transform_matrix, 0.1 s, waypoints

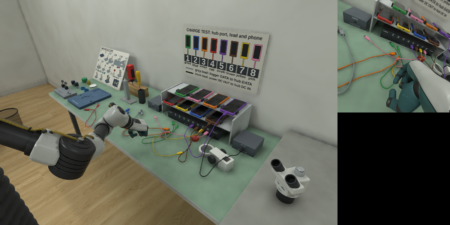R 385 -607 813, 18 7 -98, 43 -90 2, 5, tips 18 33 106, 18 62 108, 6 43 74, -10 40 66, -22 39 60. Base. Camera -438 -691 1442, 85 -7 -52, -11 -99 -4
matrix: 0.884 0.430 0.184 0.385 0.424 -0.903 0.071 -0.607 0.197 0.015 -0.980 0.813; gripper: 0.005; thumb: 0.018 0.033 0.106; index: 0.018 0.062 0.108; middle: 0.006 0.043 0.074; ring: -0.010 0.040 0.066; little: -0.022 0.039 0.060
base: 0.000 0.000 0.000

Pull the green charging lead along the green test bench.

matrix: 0.820 0.551 0.154 0.375 0.542 -0.834 0.100 -0.629 0.183 0.001 -0.983 0.807; gripper: 0.006; thumb: 0.018 0.032 0.106; middle: 0.006 0.043 0.073; little: -0.021 0.039 0.060
